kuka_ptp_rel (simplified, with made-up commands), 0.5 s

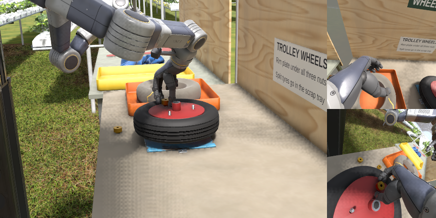R joints 28 64 -93 76 101 -70 -77, 420 -23 109, -1 -1 -100, -47 88 0, 36, tips 15 21 124, 24 72 126, 6 72 125, -10 41 66, -21 39 60. L joints 82 22 -45 107 61 -82 10, 460 311 242, 23 -64 -73, -96 -27 -6, 65, tips 15 -7 124, 21 -87 125, 4 -87 126, -13 -87 122, -28 -89 109. Torso joints 716. Base. Camera 290 -1253 457, 9 95 -29, 99 -11 -3

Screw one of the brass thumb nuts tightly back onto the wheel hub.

R: PTP_REL {A1 -22.46, A2 6.04, A3 -0.54, A4 -21.61, A5 2.03, A6 -26.57, A7 -47.82}
R: GRIP(7.9)
R: SET_thumb({thumb_x -0.2, thumb_y 8.5, thumb_z 0.1})
R: SET_index({index_x 0.1, index_y -9.8, index_z 0.1})
R: SET_middle({middle_x 0.0, middle_y -10.8, middle_z 0.1})
L: PTP_REL {A1 0.06, A2 -0.08, A3 -0.01, A4 0.29, A5 -0.06, A6 -0.12, A7 0.13}
L: GRIP(64.8)
